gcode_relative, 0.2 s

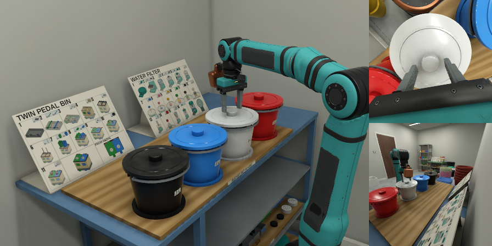R 473 -206 207, -1 1 -100, 38 92 0, 62. Camera -248 1043 722, 56 -74 -37, -80 -59 -4

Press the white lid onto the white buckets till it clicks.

G91 G1 X0.1 Y0.2 Z36.1
